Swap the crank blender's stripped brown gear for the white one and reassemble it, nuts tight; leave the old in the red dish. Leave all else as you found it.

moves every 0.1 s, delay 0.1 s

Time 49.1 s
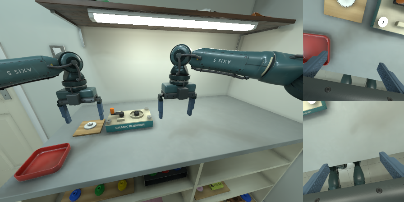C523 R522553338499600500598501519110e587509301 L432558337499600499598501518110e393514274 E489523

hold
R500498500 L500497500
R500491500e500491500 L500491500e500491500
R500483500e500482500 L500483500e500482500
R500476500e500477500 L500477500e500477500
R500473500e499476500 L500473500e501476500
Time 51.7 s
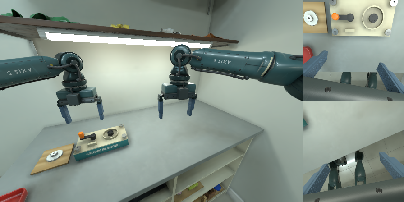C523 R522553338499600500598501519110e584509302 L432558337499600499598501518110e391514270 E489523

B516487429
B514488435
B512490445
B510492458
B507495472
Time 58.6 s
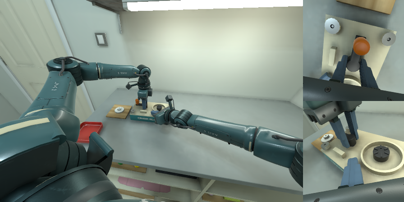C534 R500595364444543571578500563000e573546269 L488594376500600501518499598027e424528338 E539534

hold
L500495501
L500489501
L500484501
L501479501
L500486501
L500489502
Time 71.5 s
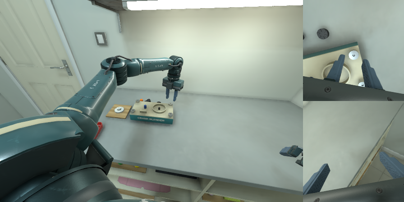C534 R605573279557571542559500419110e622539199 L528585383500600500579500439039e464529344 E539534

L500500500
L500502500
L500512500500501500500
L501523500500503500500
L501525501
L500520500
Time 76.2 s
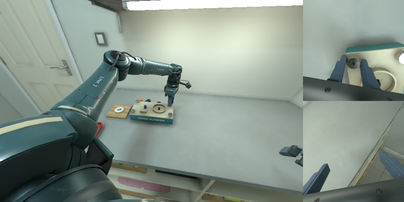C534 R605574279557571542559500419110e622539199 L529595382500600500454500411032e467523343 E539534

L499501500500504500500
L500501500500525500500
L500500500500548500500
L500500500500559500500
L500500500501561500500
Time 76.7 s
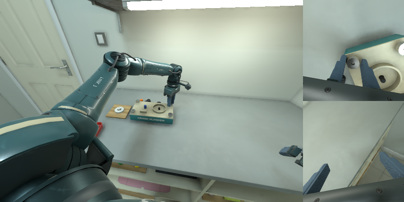C534 R605574279557571542559500419110e622539199 L528595382500600500427500431032e466524343 E539534

L499501500501561500500
L499500500501562500500
L500500500501561500500e500502501
L500500500501562500500
L500500500501562500500
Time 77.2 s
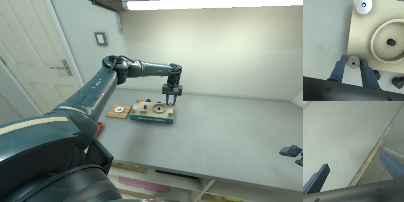C534 R605574279557571542559500419110e622539199 L528595382500600500406500535032e465527344 E539534

L500500500500562500500
L500500500500561500500
L500500500501561500500
L500501500501561500500e500500500
L500500500501562500500
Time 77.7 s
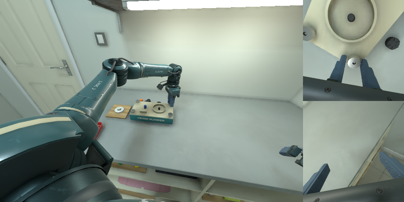C534 R605574279557571542559500419110e622539199 L528595382500600500491500600032e464530344 E539534

L500499500501561500500
L500500500500562500500
L500500500500561501500
L500500500501562500500
L500500500501562500500
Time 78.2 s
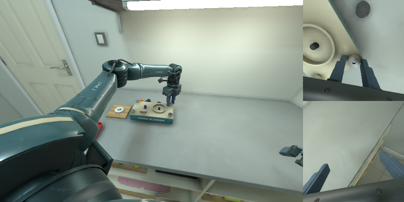C534 R605574279557571542559500419110e622539199 L528595382500600500580500560032e464531344 E539534

L500500500500562500500
L501500500500561500500e501502500
L500501500501557500468
L500500500501537500500
hold
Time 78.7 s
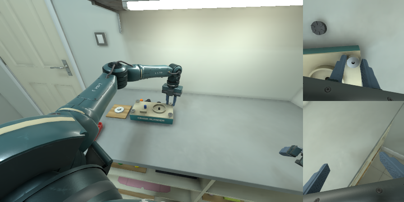C534 R605574279557571542559500419110e622539199 L528595382500600500584500446031e464533345 E539534

L501500500500502500500
L501500500500496500500
L501500500499475500500
L501500500499452500500
L501500500499440500500e502494499
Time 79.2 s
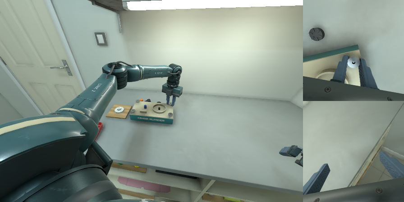C534 R605574279557571542559500419110e622539199 L528595382500600500585500448025e464533345 E539534

L501500500500438500500
L501500500500439500500
L500500500499439500500
L500499500499439499500
L500499500500438500500
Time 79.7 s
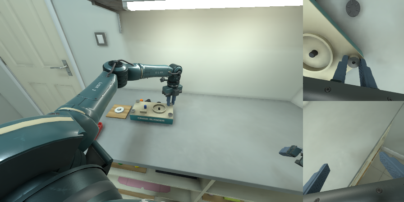C534 R605574279557571542559500419110e622539199 L528595382500600500585500552025e464531344 E539534

L500499500500438500500e501494499
L500499500499438500500
L499499499499439500500
L499499499499438500500
L499499499499438500500
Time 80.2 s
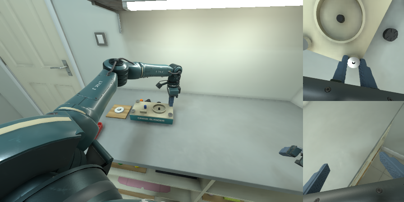C534 R605574279557571542559500419110e622539199 L529595382500600500501500600025e465530344 E539534

L500499499499438500500e501495498
L500499498499438499500
L500499498499438499500
L500499498498439499500
L500499498498439499500e501493498
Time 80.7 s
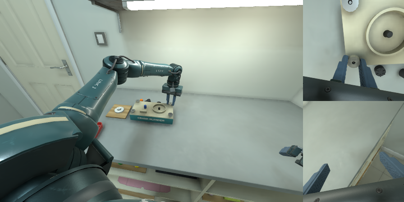C534 R605574279557571541559500419110e622539199 L528595383500600501406499533025e465527343 E539534

L500499498499439499500
L501499498499438499500
L501499498499438499500
L501499498499443499500
L501499498499464499500
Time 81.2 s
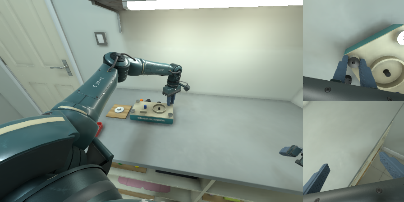C534 R605574279557571542559500419110e622539199 L528595383500600500429500429025e466524343 E539534

L502499498499486499500
hold
hold
L500500500500500500500
hold
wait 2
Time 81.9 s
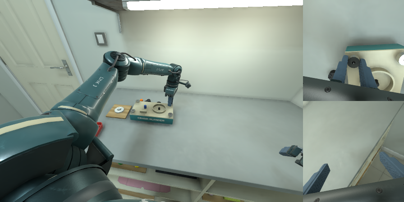C534 R605574279557571542559500419110e622539199 L528595383500600500456500410025e466524343 E539534

L500500500500500500510
L500500500500500500507
hold
L500500500
L500500500500502500500
L501500499500521500500
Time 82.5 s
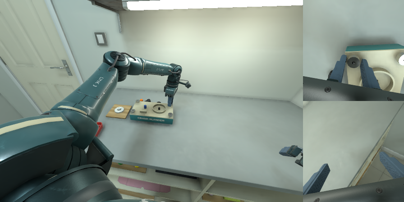C534 R605574279557571542559500419110e622539199 L528595383500600500456500410032e466524343 E539534

L501500499500545500500
L501500499500558500500
L500500500500560500500
L500500500501562500500
L500500500501562500500
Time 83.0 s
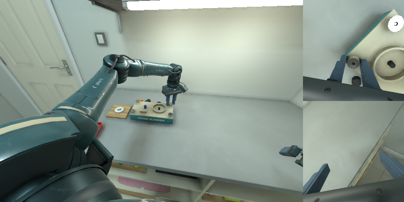C534 R605574279557571542559500419110e622539199 L528595382500600500403500475032e466526343 E539534

L500500499500562500500
L500500500500561500500e499502500
L500500501501561500500
L500500500501562500500
L500500500500562500500
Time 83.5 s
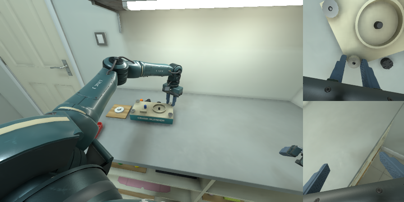C534 R605573279557571542559500419110e622539199 L528595382500600500436500577032e465528344 E539534

L500500500500562500500
L500500500500562500500
L500500500501562500500e499500500
L500500500501561500500
L500500500500561500500
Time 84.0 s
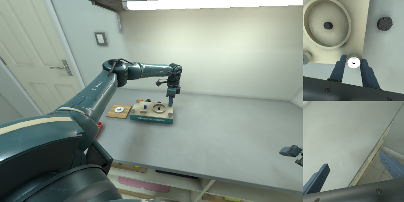C534 R605573279557571542559500419110e622539199 L528595382500600500542500591032e464530344 E539534

L500500500500561500500
L499500500500561500500
L500500500501562500500
L500500500501562500500
L500501500500561500500e501500500
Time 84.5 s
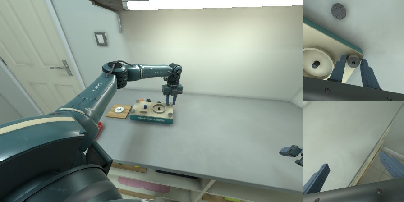C534 R605574279557571542559500419110e622539199 L528595382500600500599500513032e464532345 E539534

L500500500500560500468
L501499500500541500500
L500500500500518500500
hold
L501500500500499500500
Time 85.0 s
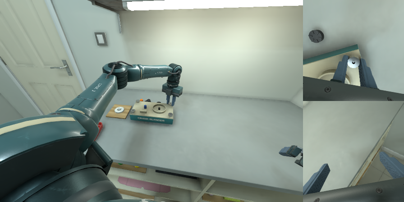C534 R605574279557571542559500419110e622539199 L528595382500600500577500436025e464533345 E539534

L501500500500479500500
L501500500500456500500
L500500500500442500500
L500500500500439500500
L500500500499438500500e501495499
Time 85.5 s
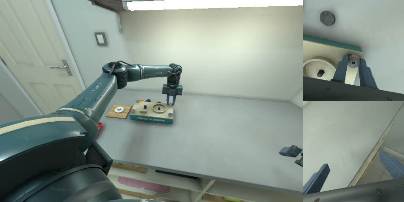C534 R605574279557571542559500419110e622539199 L528595382500600500600500495024e464533345 E539534

L500500500499439500500
L500500500500439500500
L500500500500438500500
L500500499499439500500
L500500499499439500500
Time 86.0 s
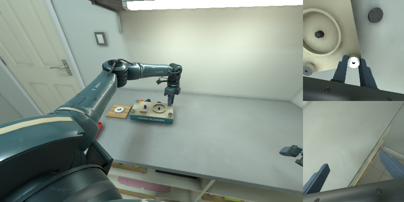C534 R605573279557571542559500419110e622539199 L528595382500600500548500588024e464531344 E539534

L500500499499439500500e502494499
L499500499499439500500
L499500499499439500500
L500500499499438500500
L500500498499438500500
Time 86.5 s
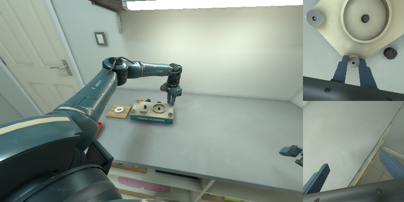C534 R605574279557571542559500419110e622539199 L528595383500600501442499581024e465529344 E539534

L500500498499439499500
L500500498499439499500e501494499
L500500498498439499500
L500500498498439499500
L500500498499439499500
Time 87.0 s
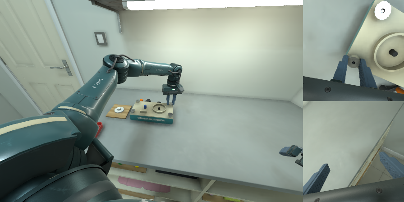C534 R605574279557571542559500419110e622539199 L528594383500600500401500483024e465526343 E539534

L501500498499438500500
L501500498499440500510
L501500498499458499508e502494499
L500500499500483500500
hold
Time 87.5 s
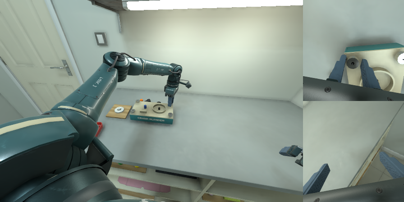C534 R605573279557571542559500419110e622539199 L528595382500600500453500412033e466524343 E539534

L500500501500502500500
L500500501500521500500
L500500500500544500500
L500500500500557500500
L500500500500560500500
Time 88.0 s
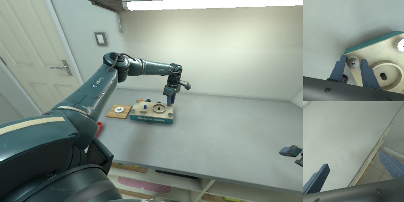C534 R605574279557571542559500419110e622539199 L528595382500600500430500429032e466525343 E539534

L500500500501562500500
L500500500501562500500
L500500500500561500500
L500500500500562500500e499502500
L500500500501562500500
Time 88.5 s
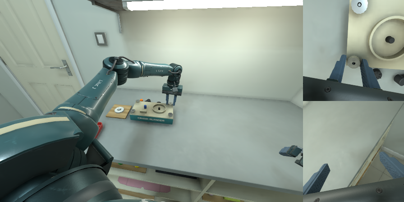C534 R605574279557571542559500419110e622539199 L528595382500600500409500541032e465528344 E539534

L500500500501562500500
L500500500500561500500
L499500500500561500500
L500500500500562500500
L500500500501562500500e499500500
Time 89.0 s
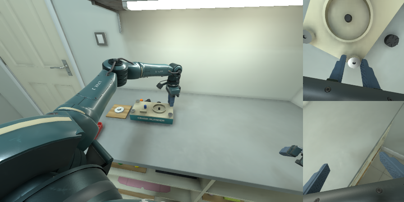C534 R605574279557571542559500419110e622539199 L528594382500600500498500600032e464530344 E539534

L500500500501561500500
L500500500500561500500
L500501500500561500500
L500501500500562500500
L500500500501562500500
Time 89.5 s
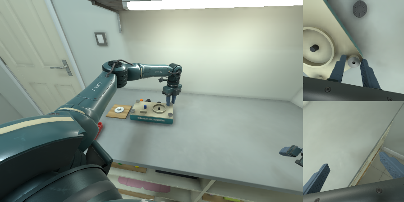C534 R605574279557571542559500419110e622539199 L528595382500600500589500545032e464532344 E539534

L500499500501561500500
L500500500500562500500e501501500
L500500500500560500500
L500500500501541500500
L500500500500517500500
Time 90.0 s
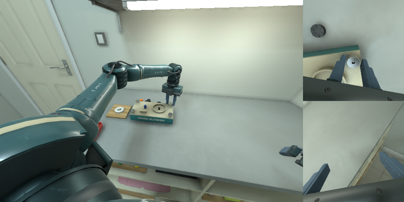C534 R605574279557571542559500419110e622539199 L528594382500600500586500448032e464533345 E539534

L500500500
hold
L500500499500500500468
L500500500
hold
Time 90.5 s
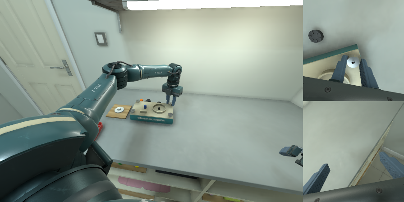C534 R605573279557571542559500419110e622539199 L528594382500600500577500436025e464533345 E539534

hold
L501500500500498500500
L501500500500480500500
L501500500500458500500
L501500500500445500500
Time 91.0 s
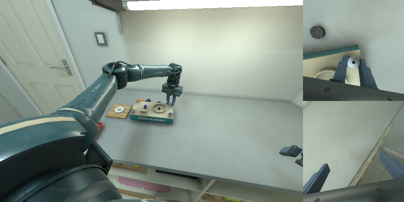C534 R605573279557571542559500419110e622539199 L528594382500600500588500452024e464533345 E539534

L501500500500442500500e501494499
L500500500499441500500
L500500500499442500500
L500500500499442500500
L500500500499442500500
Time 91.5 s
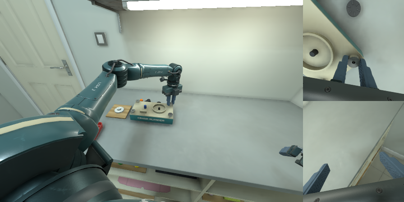C534 R605574279557571542559500419110e622539199 L528594382500600500585500553024e464531344 E539534

L500500500499441500500
L499500500499441500500
L499500499499442500500e500494499
L499499499499441500500
L499499499499442500500
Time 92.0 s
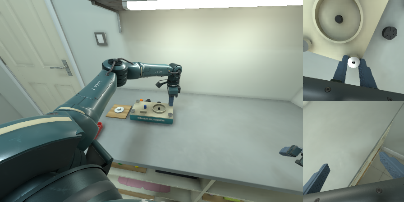C534 R605574279557571542559500419110e622539199 L528594382501600500495500600024e464530344 E539534

L499499499498441500500
L499499498498442500500
L499499498499442500500
L500499498499442500500e503494499
L500499498498442500500
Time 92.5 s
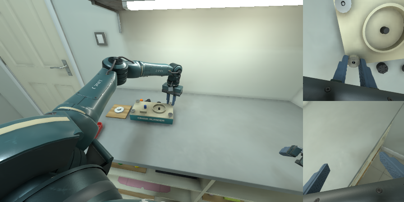C534 R605574279557571541559500419110e622539199 L528594383500600501410500544024e464528344 E539534

L500499498498441499500
L500499498499441499500
L500499498499441499500
L501499498499442499500e501493498
L501499498499441500500
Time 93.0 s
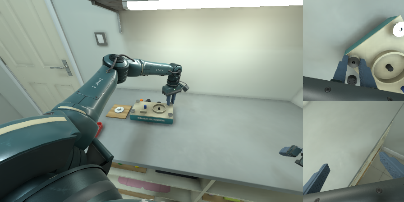C534 R605574279557571542559500419110e622539199 L528594383500600500418500442024e465526343 E539534

L501499498499441500500
L501500499499442499500
L501499499499443499500
L501498499499461500500
L501497499500484500500
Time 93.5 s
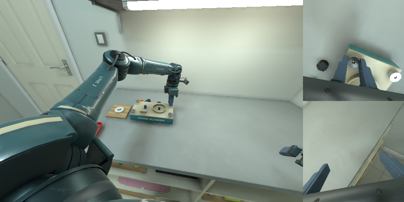C534 R605573279557571542559500419110e622539199 L528594382500600500508500400024e466523342 E539534

L501497499500497500500
hold
hold
hold
L502488499500520499500
L503478499500540499500
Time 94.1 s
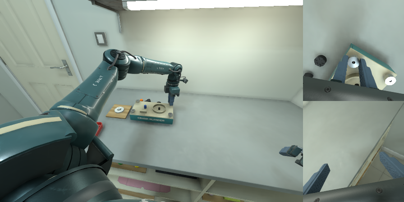C534 R605574279557571542559500419110e622539199 L528593382500600500515500401024e467522342 E539534

L508477498500550500500
L513484498501552500500e511496497
L520492496501553500500
L524496495501552500500
L525502495501552500500
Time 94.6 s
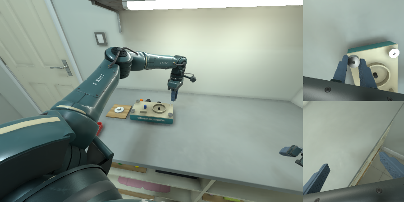C534 R605574279557571542559500419110e622539199 L534585381500600500436500424024e470521341 E539534

L523506495501552500500
L519511496501553500500
L514515497500553500500
L509520499500553500500
L505525499501552500500
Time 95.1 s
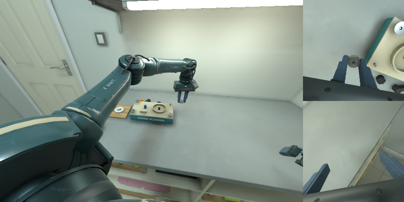C534 R605573279557571542559500419110e622539199 L544589379500600500400500509024e481527340 E539534

L502529500501553500500
L500529500500552500500
L500526500500546500500
L500523500501539500500
L500516500501523499500
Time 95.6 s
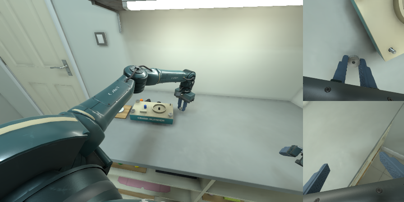C534 R605573279557571542559500419110e622539199 L546603378499600500447500585024e482536341 E539534

L500511500500509500500
hold
L500502500
hold
hold
L500500500500500500512
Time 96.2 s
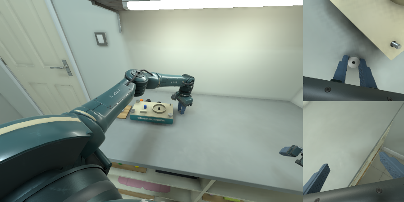C534 R605573279557571542559500419110e622539199 L546608379500600500466500594024e483539341 E539534

hold
hold
L500497500500503500500
L500487500500518500500
L500476500500536500500e497485499
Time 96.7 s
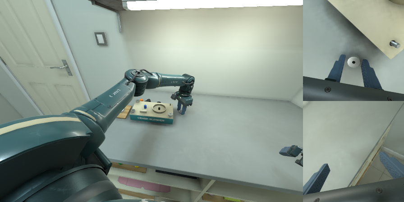C534 R605573279557571542559500419110e622539199 L546607378500600500468500595036e482538341 E539534

L499469500500547500500
L499468499500550500500
L498470498500552500500
L496474496500552500500
L493479492500552500500
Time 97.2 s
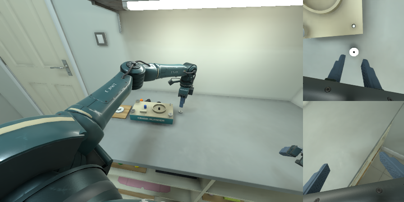C534 R605574279557571542559500419110e622539199 L545591378500600500554500584036e480531341 E539534

L489484488501552500500
L484489485501552500500
L481494481500552500500
L479498479500552501500
L478500477500552501500e470498503
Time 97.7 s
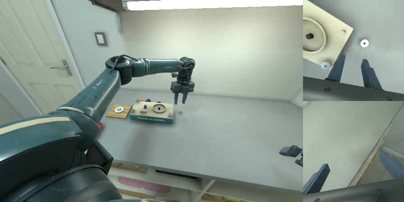C534 R605574279557571542559500419110e622539199 L538585370500600500600500504036e469528343 E539534

L477500477500552500500e470498502
L477500477500552500500e471500501
L479500479500548500500e475501500
L482500481500541501500
L489500489499525501500
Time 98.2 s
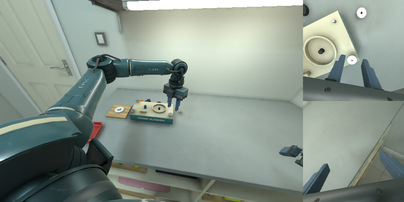C534 R605574279557571542559500419110e622539199 L526585359501600501564500423036e453527344 E539534

L496500496
hold
L500501500500500500500
hold
hold
L501513501500502500500
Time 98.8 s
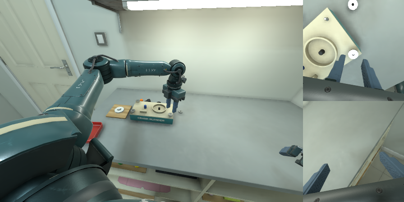C534 R605573279557571542559500419110e622539199 L524585357500600500552500414036e450528344 E539534

L501525501500503500500
L500527501
L500520500500501500500
L500511500
hold
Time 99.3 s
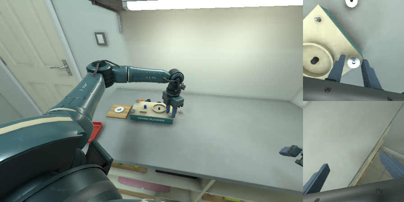C534 R605573279557571542559500419110e622539199 L524595357500600500549500413036e450532345 E539534

hold
L500500500500500500464
hold
hold
hold
hold
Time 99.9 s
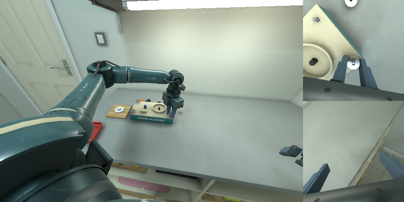C534 R605573279557571542559500419110e622539199 L524596357500600500549500413025e450532345 E539534

hold
L500499500500475500500
L500499500500450500500e499494499
L500499500500439500500
L500499500500438500500
L500499500500438500500
